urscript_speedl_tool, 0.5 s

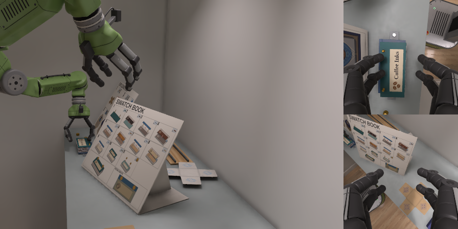R -125 96 777, 28 79 54, 89 0 -46, 63, tips 18 -40 147, 18 40 147, -18 40 147, -18 -40 147. L -380 442 1368, 10 96 -27, -94 0 -34, 64, tips 18 40 147, 18 -40 146, -18 -40 147, -18 40 147. Base. Camera 496, 1 22 97, 100 -6 0

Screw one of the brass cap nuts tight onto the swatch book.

speedl(in_tool([-0.001, 0.000, -0.001, 0.00, 0.00, 0.00]), a=5) # right
rq_move(125) # right
set_thumb([0.000, 0.000, 0.000]) # right
set_index([0.000, 0.000, 0.000]) # right
set_middle([0.000, 0.000, 0.000]) # right
set_ring([0.000, 0.000, 0.000]) # right
speedl(in_tool([0.028, 0.000, -0.102, 0.00, 0.00, 0.00]), a=5) # left
rq_move(126) # left
set_thumb([0.000, 0.000, 0.000]) # left
set_index([0.000, 0.000, 0.000]) # left
set_middle([0.000, 0.000, 0.000]) # left
set_ring([0.000, 0.000, 0.000]) # left
set_base([0.000, 0.000, 0.000])
